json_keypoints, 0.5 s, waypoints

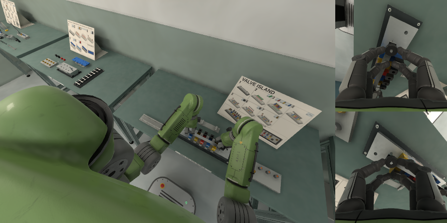R 468 -102 98, 9 7 -99, -59 81 0, 23, tips 18 -19 147, 18 20 146, -18 9 143, -18 -7 142. L 460 97 98, 3 -10 -99, 94 34 0, 23, tips 19 19 147, 18 -19 147, -18 -9 143, -18 8 143. Base. Camera 95 36 783, 49 30 -82, 52 -86 0
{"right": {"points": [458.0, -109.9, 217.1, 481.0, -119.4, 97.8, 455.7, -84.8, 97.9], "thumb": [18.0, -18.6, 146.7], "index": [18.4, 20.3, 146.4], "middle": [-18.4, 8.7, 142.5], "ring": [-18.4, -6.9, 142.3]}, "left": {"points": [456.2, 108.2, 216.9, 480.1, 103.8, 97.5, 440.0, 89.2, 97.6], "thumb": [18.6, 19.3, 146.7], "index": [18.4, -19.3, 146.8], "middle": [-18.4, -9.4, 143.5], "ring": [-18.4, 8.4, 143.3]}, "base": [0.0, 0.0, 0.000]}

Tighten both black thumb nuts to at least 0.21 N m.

{"right": {"points": [458.9, -114.5, 217.2, 463.4, -132.0, 97.8, 476.1, -107.8, 97.8], "thumb": [18.1, -9.3, 143.6], "index": [17.4, 8.1, 142.3], "middle": [-18.4, 8.6, 142.4], "ring": [-18.4, -6.1, 141.7]}, "left": {"points": [451.1, 112.0, 216.8, 452.5, 93.0, 97.6, 432.6, 111.6, 97.5], "thumb": [18.6, 9.5, 143.4], "index": [18.4, -5.5, 141.8], "middle": [-18.4, -6.6, 142.9], "ring": [-18.4, 5.7, 142.2]}, "base": [-0.3, 0.0, 0.000]}
